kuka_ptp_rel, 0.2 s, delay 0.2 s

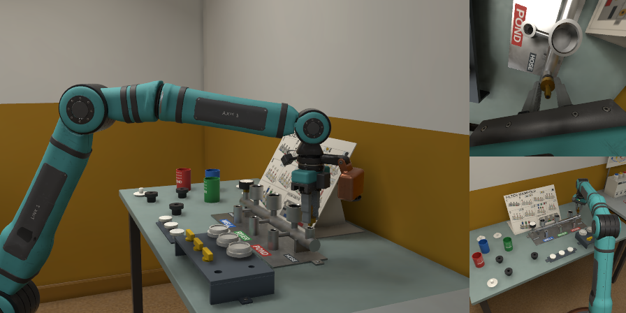R joints 19 22 77 0 81 34, 832 -262 103, 1 0 -100, 80 60 0, 27. Camera 380 -1315 439, 24 96 -16, 97 -24 0

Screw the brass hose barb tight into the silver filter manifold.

PTP_REL {A1 0.00, A2 0.01, A3 0.18, A4 0.00, A5 -0.19, A6 0.00}
GRIP(18.8)
